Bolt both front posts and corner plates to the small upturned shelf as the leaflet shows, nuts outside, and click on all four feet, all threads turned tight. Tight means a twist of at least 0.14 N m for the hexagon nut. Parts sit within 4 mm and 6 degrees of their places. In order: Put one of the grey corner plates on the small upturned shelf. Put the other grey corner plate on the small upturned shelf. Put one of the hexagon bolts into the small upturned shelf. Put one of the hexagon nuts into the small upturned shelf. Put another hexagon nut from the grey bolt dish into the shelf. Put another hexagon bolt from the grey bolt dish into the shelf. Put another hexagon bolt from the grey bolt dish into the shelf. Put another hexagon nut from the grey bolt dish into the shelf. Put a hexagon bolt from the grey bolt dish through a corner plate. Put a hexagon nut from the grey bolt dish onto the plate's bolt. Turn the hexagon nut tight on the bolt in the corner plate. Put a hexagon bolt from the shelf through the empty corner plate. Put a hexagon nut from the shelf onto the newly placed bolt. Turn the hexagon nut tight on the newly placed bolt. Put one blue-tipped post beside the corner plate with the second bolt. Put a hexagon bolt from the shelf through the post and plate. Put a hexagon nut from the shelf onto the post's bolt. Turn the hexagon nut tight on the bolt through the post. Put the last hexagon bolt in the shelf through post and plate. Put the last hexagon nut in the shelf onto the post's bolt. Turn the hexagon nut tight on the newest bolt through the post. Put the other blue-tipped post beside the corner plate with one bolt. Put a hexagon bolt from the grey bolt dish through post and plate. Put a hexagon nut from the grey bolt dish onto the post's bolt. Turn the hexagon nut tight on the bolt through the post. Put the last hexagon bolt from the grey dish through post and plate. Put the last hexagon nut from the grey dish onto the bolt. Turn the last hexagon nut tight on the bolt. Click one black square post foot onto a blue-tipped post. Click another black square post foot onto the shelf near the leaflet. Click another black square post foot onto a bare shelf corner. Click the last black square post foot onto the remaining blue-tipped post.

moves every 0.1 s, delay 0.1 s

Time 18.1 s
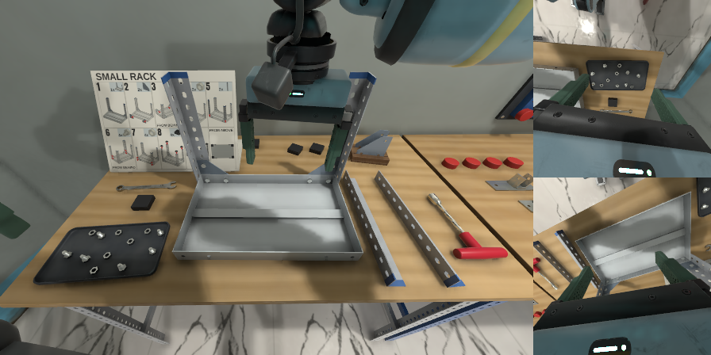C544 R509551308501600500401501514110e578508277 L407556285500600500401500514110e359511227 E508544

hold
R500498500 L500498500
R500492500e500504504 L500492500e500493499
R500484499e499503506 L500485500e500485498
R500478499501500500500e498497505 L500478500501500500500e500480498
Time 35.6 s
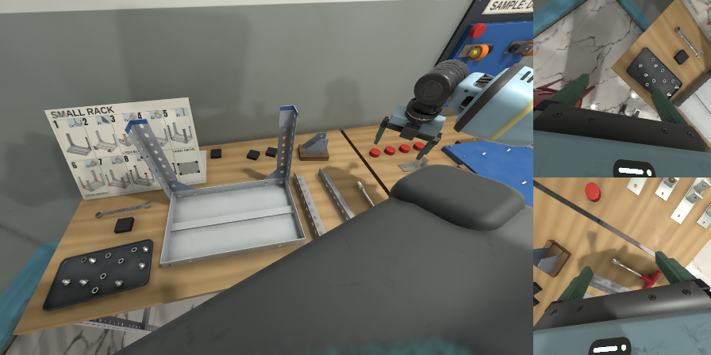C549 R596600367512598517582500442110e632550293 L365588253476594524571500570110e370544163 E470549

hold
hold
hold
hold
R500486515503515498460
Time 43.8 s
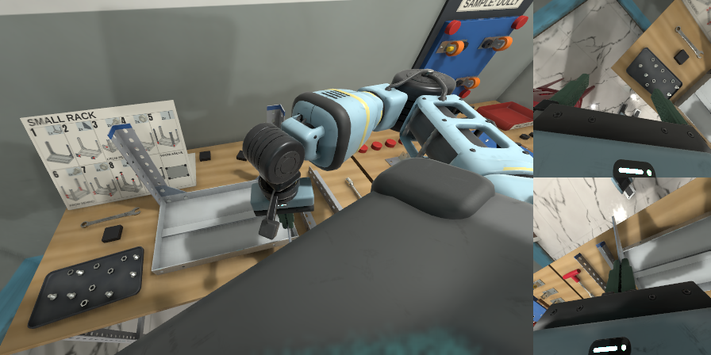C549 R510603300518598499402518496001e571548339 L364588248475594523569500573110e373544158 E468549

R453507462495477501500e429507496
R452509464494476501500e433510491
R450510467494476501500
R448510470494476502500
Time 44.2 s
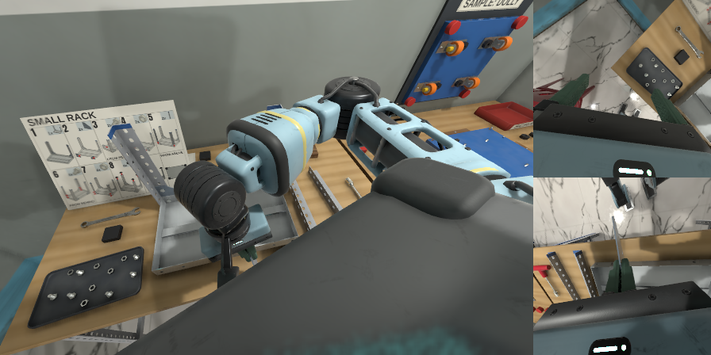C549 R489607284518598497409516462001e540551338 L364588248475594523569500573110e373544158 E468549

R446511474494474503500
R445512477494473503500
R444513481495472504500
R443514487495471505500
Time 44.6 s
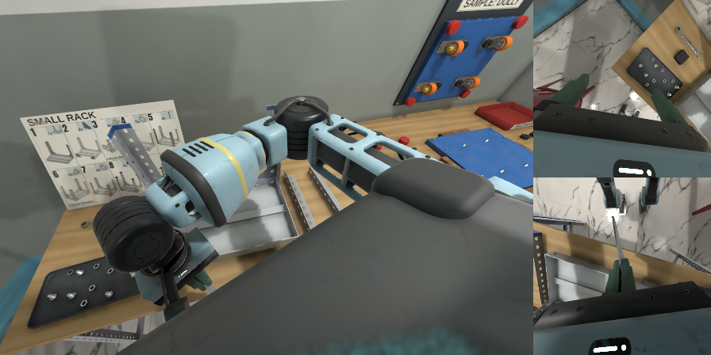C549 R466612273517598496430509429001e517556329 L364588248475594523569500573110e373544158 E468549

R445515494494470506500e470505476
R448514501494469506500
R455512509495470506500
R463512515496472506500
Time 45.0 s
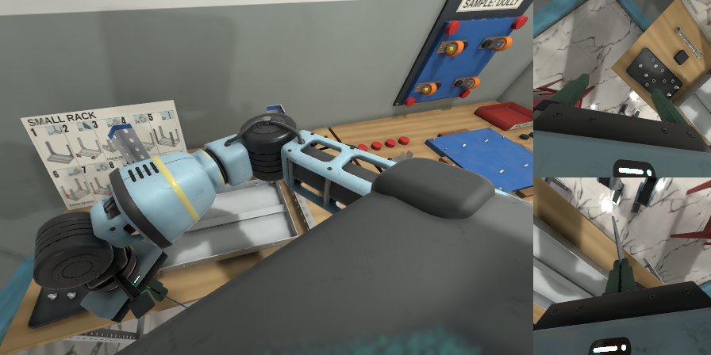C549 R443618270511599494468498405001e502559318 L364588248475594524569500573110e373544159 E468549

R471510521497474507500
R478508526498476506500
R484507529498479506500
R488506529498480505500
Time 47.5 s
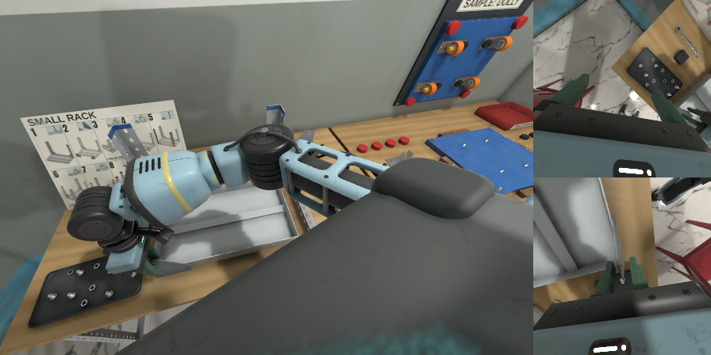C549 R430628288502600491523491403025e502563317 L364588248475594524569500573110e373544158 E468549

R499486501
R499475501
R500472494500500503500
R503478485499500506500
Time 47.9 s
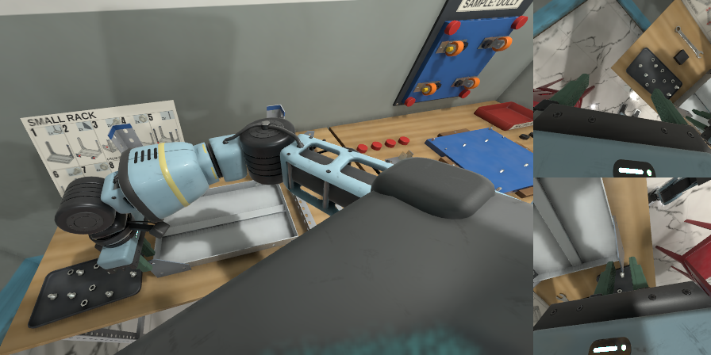C549 R430621288501600492523492403025e502561318 L364588248475594524569500573110e373544158 E468549

R507490474499500506500
R511503468
R514516478500500497500
R514522495501500493500e498507497
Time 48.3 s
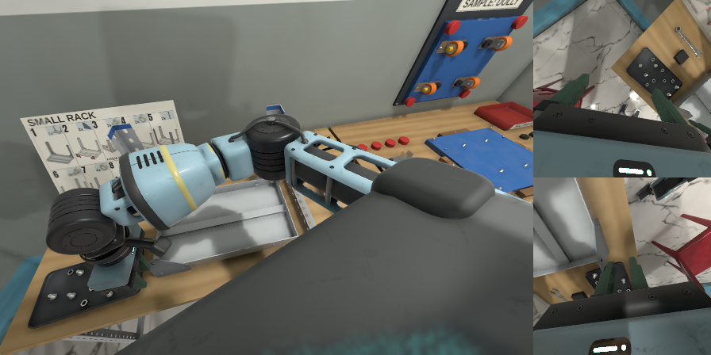C549 R433618277495599491523492403025e504560319 L364588248475594524569500573110e373544158 E468549

R509517503500500494500e498503498
R503506502500500497500e499501499
hold
hold
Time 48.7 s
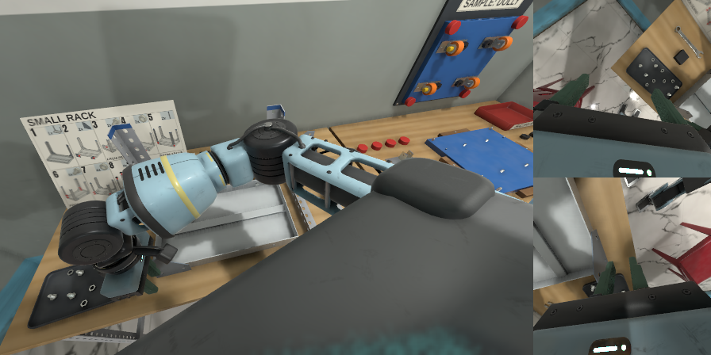C549 R436624277502600492522491403025e503562318 L364588248475594523569500573110e373544158 E468549

hold
B499498500
B498494501
B497490503
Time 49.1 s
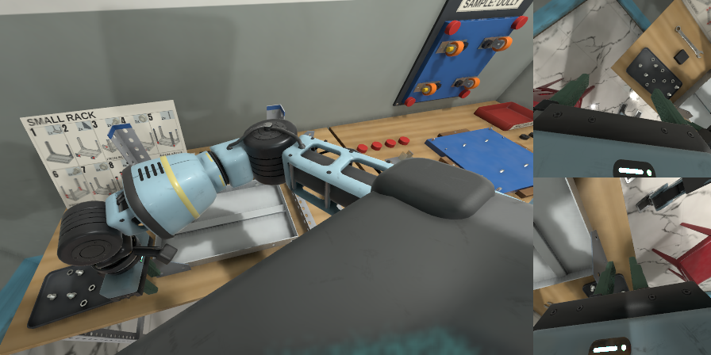C549 R436624277502600492522491403025e503562318 L365588248475594524569500573110e373544158 E468549

B495486505
B494482506
B493478506
B492474507
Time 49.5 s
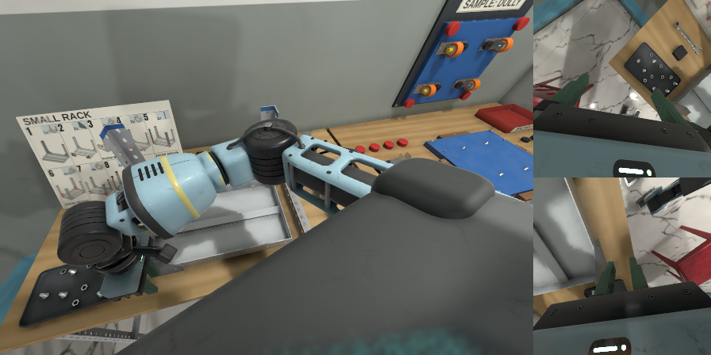C549 R436624277502600492522491403025e503562318 L364588248475594524569500573110e372544159 E468549

B490471508
B490469509
B489466510
B489464511
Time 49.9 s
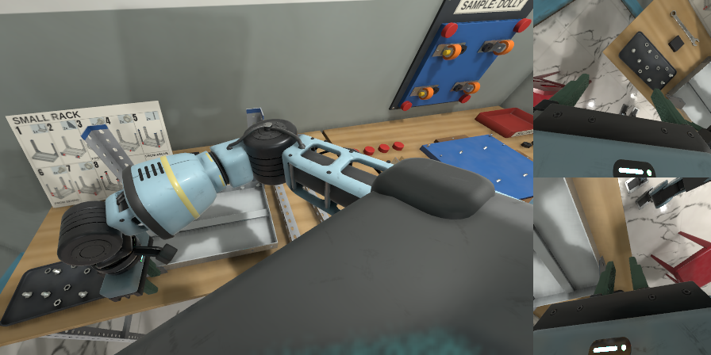C549 R436624277502600492522491403025e502562318 L364588248475594524569500573110e371544159 E468549

B488463511
B488462511
B488462511
B488462512
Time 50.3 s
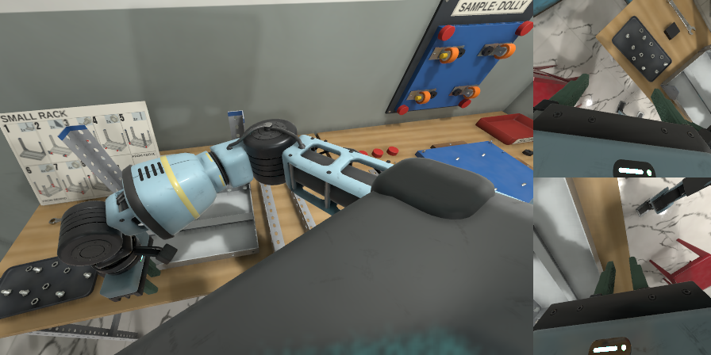C549 R436624277502600492522491403025e502562318 L364588248475594524569500573110e370544159 E468549

B488462511
B488463511
B488464511
B489466510
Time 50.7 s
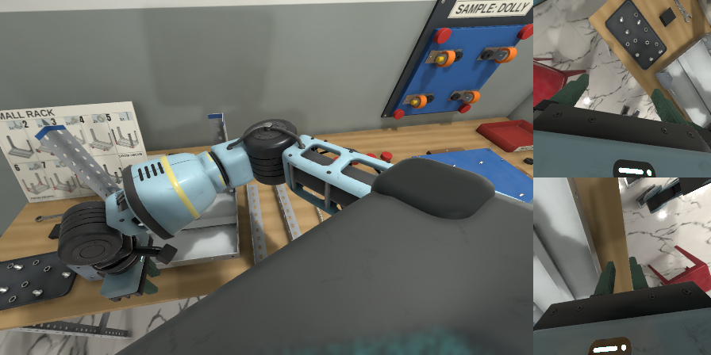C549 R436624277502600492522491403025e502562318 L364588248475594524569500573110e370544158 E468549

B490468509
B491471508
B491474508
B492477507
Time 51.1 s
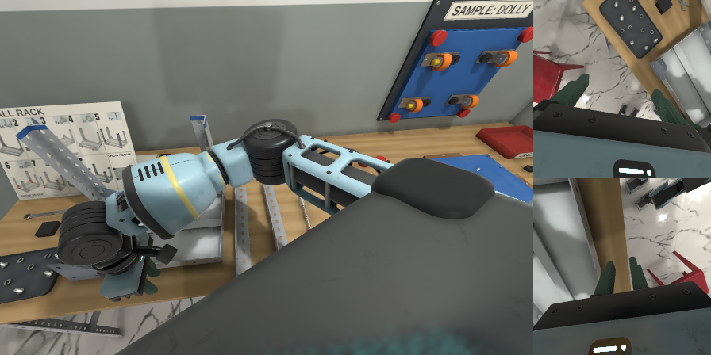C549 R436624277502600492522491403025e502562318 L364588248475594524569500573110e371544158 E468549

B494481506
B495485504
B496489503
B498493502
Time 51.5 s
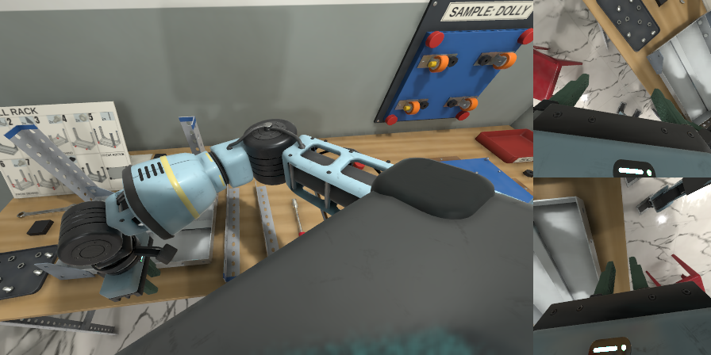C549 R436624277502600492522491403025e502562318 L364588248475594523569500573110e372544158 E468549

hold
hold
hold
hold
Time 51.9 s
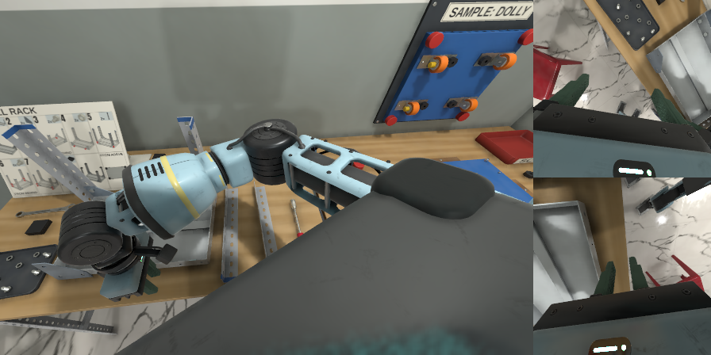C549 R436624277502600492522491403025e503562318 L364588248475594523569500573110e373544158 E468549

hold
R512493520501503502500
R525486540502506503500
R533483548502507503500
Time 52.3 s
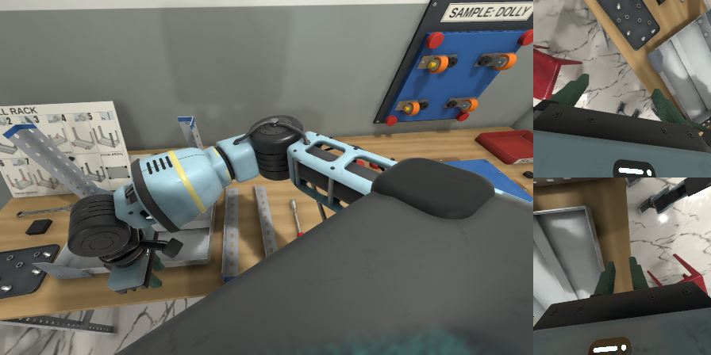C549 R440622283500600493520493402025e506561321 L365588248475594524569500573110e373544159 E468549

R537485545502507503500
R538487543501507502500e549488526
R538488543501506501500
R537489545501505500500
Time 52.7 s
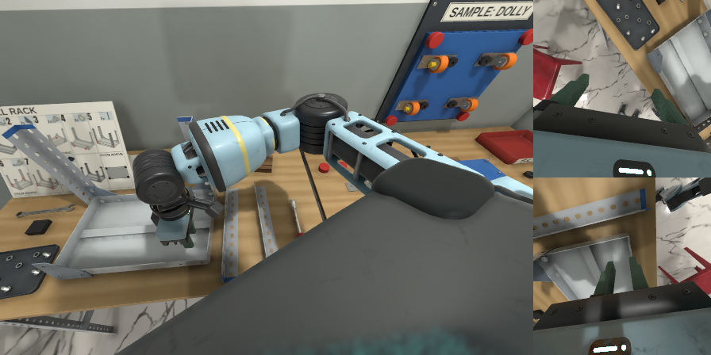C549 R455615302495600495510496401025e527557334 L364588248475594524569500573110e373544158 E468549

R536491546501504500500
R534494548501504499500
R532496550501504499500e539492505
R529497551501504499500
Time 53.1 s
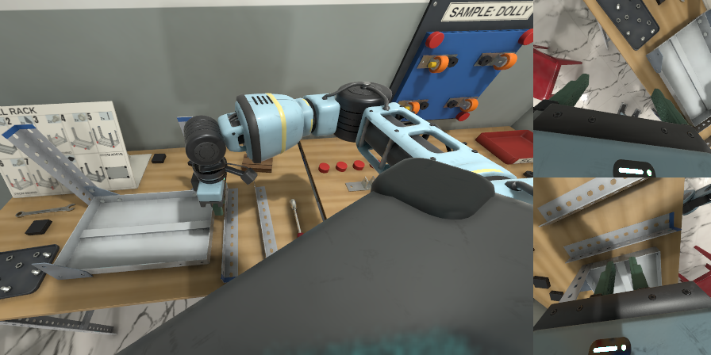C549 R470612322495600497504497400025e547554339 L364588248475594524569500573110e373544158 E468549

R527499552501504499500
R525501553501503499500
R523501555501503499500
R522502555501503498500
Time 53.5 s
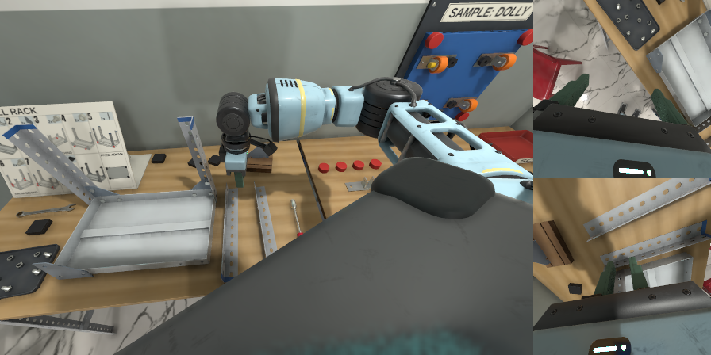C549 R482612345496600498498498400025e560552340 L364588248475594524569500573110e373544159 E468549

R520503554501503498500e505497500
R518503554501503499500e500497501
R515503552501502499500e495499501
R513504546501502499500e491501501
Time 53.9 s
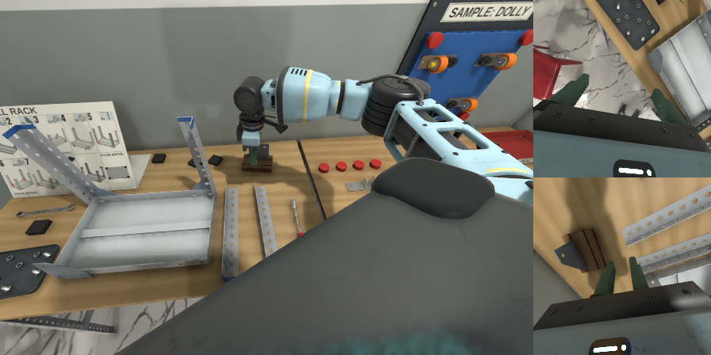C549 R490613369498600499494499400025e563551340 L364588248475594523569500573110e373544158 E468549

R510503540
R508503537
R508504536501501499500
R507504537
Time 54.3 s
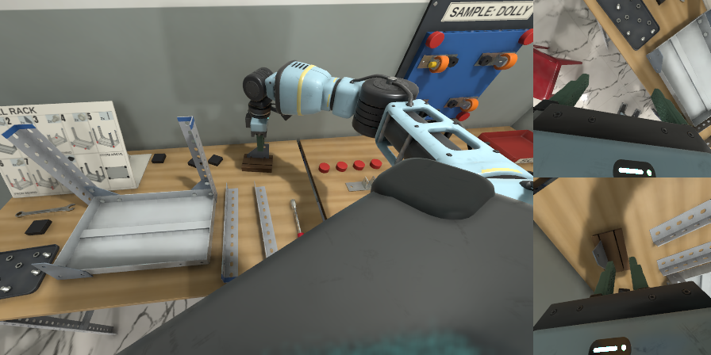C549 R495614386499600499492499400025e558552340 L365588247475594524569500573110e373544158 E468549

R507504535
R504502521
R501501507
hold
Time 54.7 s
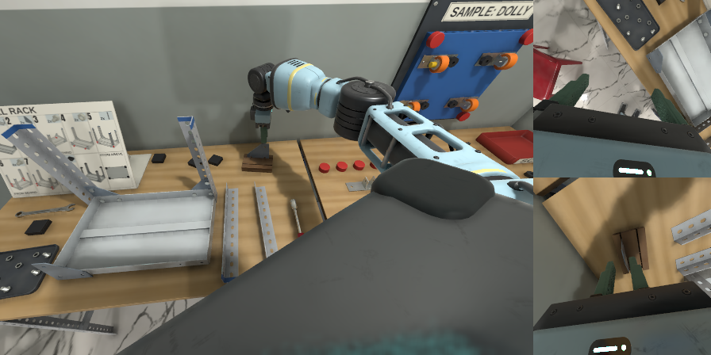C549 R497615397499600500492500400025e548553339 L365588247475594523569500573110e373544158 E468549

hold
hold
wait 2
R499500500
hold
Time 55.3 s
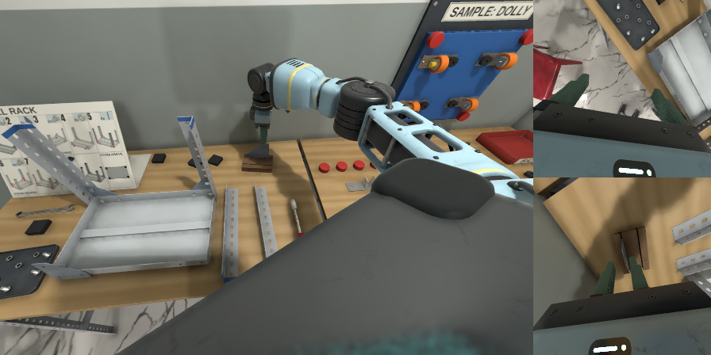C549 R497615398499600500492500400025e548553339 L365588248475594524569500573110e373544158 E468549

hold
hold
R501508498
R502515497499499499500
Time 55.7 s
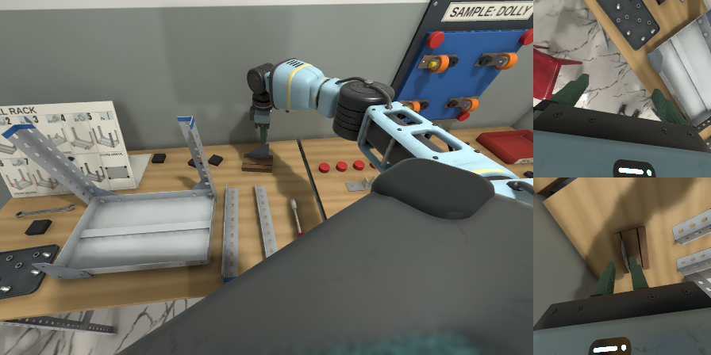C549 R497615398499600500492500400025e548553339 L365588248475594524569500573110e373544158 E468549

R502517497
R500515499
R500515499
R500514500
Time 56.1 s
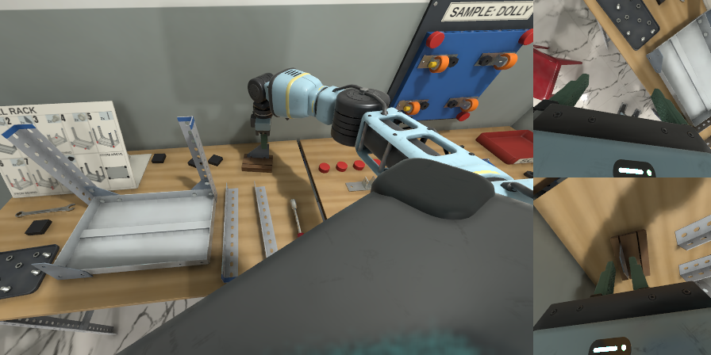C549 R497623397500600499492499400025e547557339 L365588247475594524569500573110e373544158 E468549

R500508500
R500503500
hold
R500500500500500500474
R500500500
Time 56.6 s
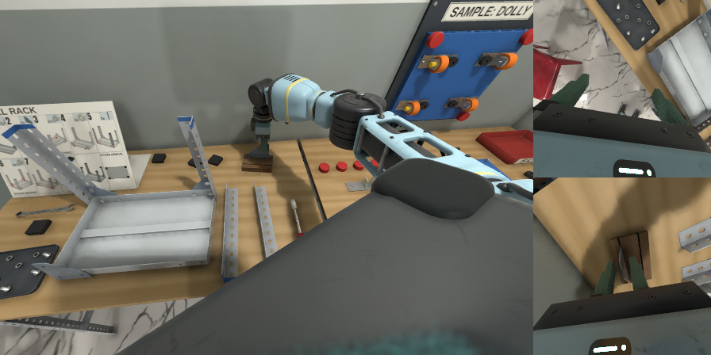C549 R497626397500600499492500400025e547559338 L365588247475594524569500573110e373544158 E468549

hold
hold
hold
hold
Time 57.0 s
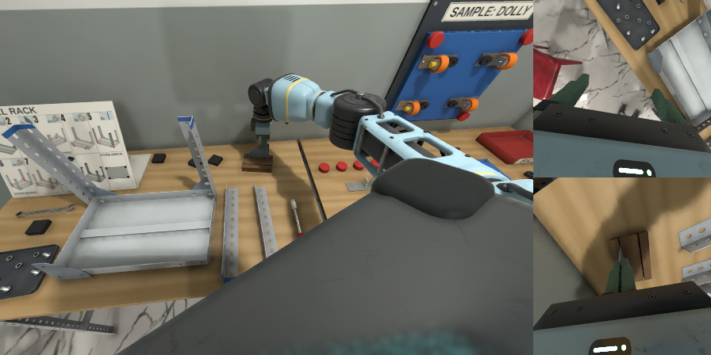C549 R497626397500600499492499400001e546559338 L365588247475594524569500573110e373544158 E468549

R500492500
R500483500
R500475500e505485502
R500472497e507483502
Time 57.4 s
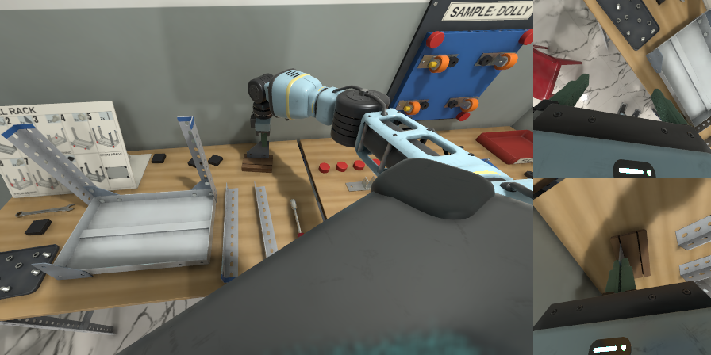C549 R497621396500600499492499400001e547557339 L365588247475594524569500573110e373544158 E468549

R498468485500499499500e517482503
R496467469499497498500e525483503
R494471456498496498500e527486502
R491477448498497499500e523489501
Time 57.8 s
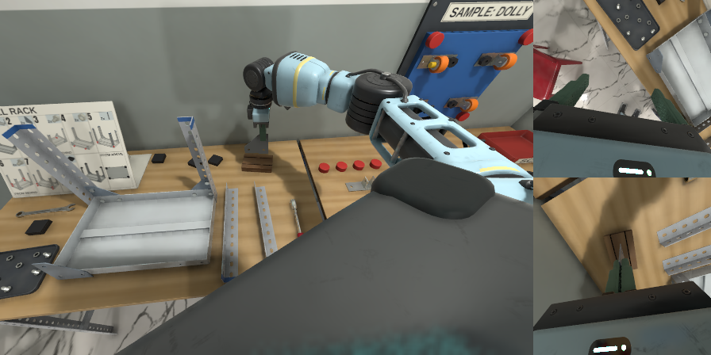C549 R496608388502600499495499400001e554550340 L364588248475594524569500573110e373544158 E468549

R488484444498497499500e516493500
R486487444498497499500e510495500
R485490443498498499500e504496500
R485494442498498499500e499498500
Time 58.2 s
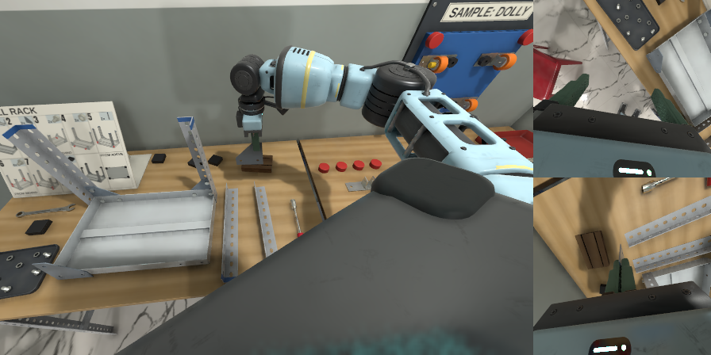C549 R491601364504600498500498400001e562546340 L364588248475594523569500573110e373544158 E468549

R483494443498498499500e494498500
R483498443e489500500
R482500443498498500500e485501500
R481500444e481501500
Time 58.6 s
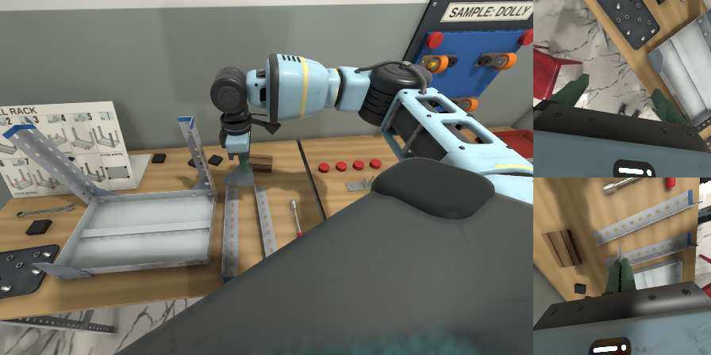C549 R484600340505600496502496400001e560546340 L364588248475594524569500573110e373544159 E468549

R480504444e475503500
R479505445499499500500e471504498
R477508446498498501500e467505496
R476511448
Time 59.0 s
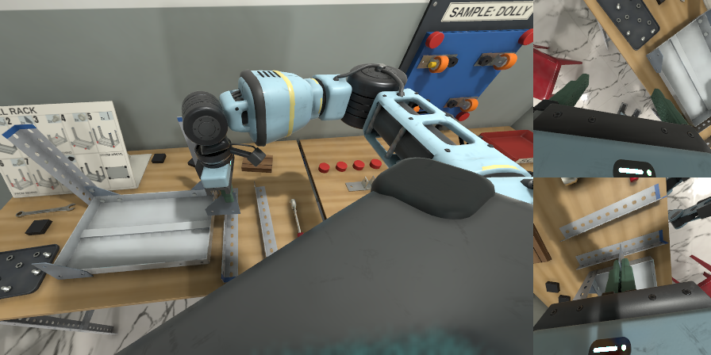C549 R476601316505600495504495400001e549546340 L364588248475594524569500573110e373544159 E468549

R476516452498499501500
R476517458499499502500
R477520466499499502500
R478522475499499502500
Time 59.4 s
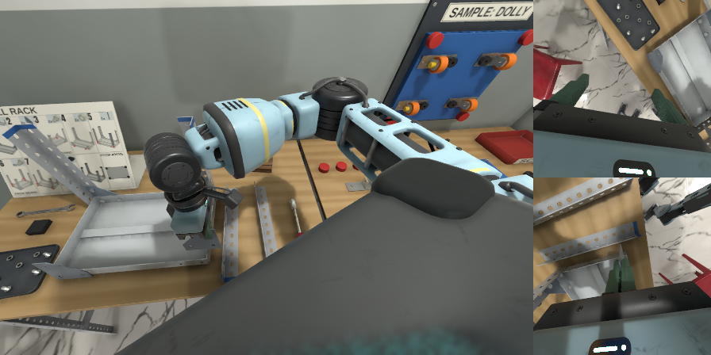C549 R466608296504600493506493400001e534551337 L364588248475594523569500573110e373544158 E468549

R480523484
R483524492499499501500
R484524500499499502500e491511494
R487523504
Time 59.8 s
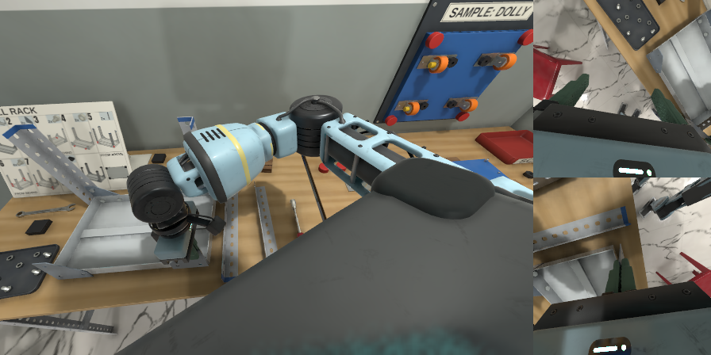C549 R457619290502600491507491401001e524557333 L364588248475594523569500573110e373544159 E468549

R492514504
hold
R500499501500500501500
R500499501
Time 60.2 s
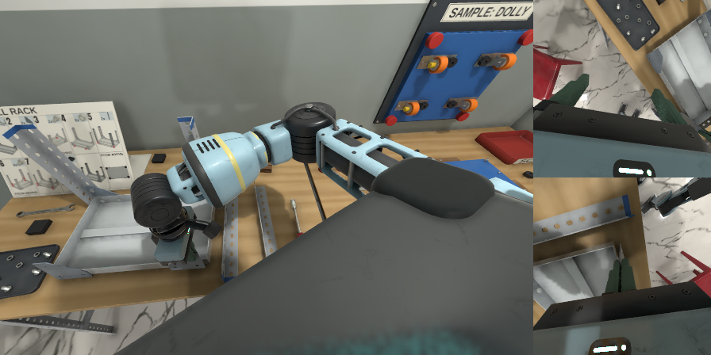C549 R454624291501600491508491401001e522560331 L364588248475594524569500573110e373544159 E468549

R500500501
R502504502500499499500
R503508504
R504510505500500498500
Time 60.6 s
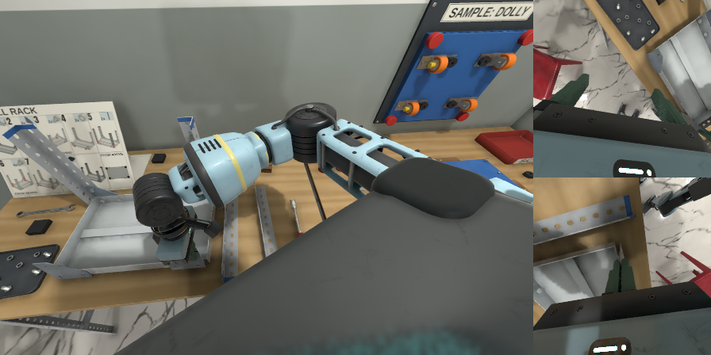C549 R455625292502600491508491401001e523561331 L364588248475594524569500573110e373544159 E468549

R503509504
R501507503
R500506502
R500504501
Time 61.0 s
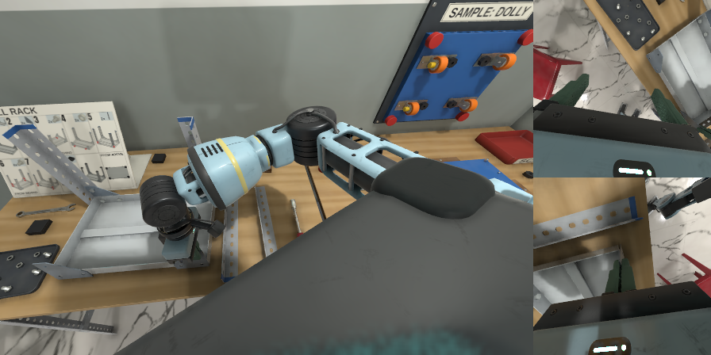C549 R455628294502600491508491401001e524563331 L364588248475594524569500573110e373544159 E468549

hold
hold
E502500
E516500
E544500
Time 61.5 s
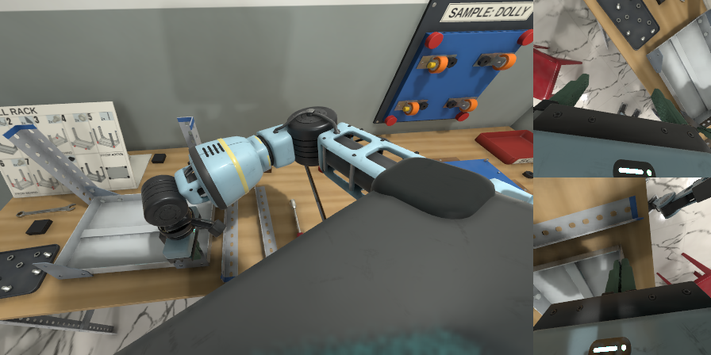C549 R455628294502600490508490401001e524563331 L364588248475594524569500573110e373544159 E468549

E578500
E610500
E633500
R500504500500500499500 E643500
